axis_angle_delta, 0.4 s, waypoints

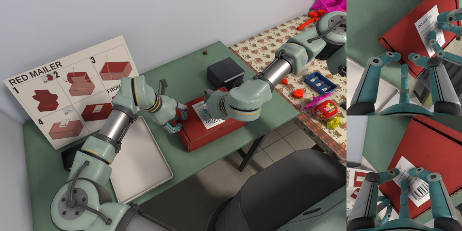R 509 35 104, 61 -1 -79, -79 1 -61, 25, tips 0 -21 147, 17 10 146, -18 10 147. L 511 158 103, -5 -46 -89, -10 -88 46, 21, tips 0 19 147, 17 -8 146, -16 -8 146. Base. Camera 163 302 707, 52 -19 -83, -45 -89 -8

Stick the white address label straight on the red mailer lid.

right position: 3.7 1.4 0.0; rotation: 0.07 -1.00 0.04 0.4; gripper: 2.8; thumb: 0.0 0.1 0.0; index: 0.2 0.2 0.1; middle: -0.2 0.1 0.1
left position: 0.0 0.0 -0.3; rotation: 0.28 0.95 0.16 0.2; gripper: 2.3; thumb: 0.0 0.0 0.0; index: -0.1 -0.2 0.1; middle: 0.0 -0.3 0.2
base: 0.0 0.0 0.0
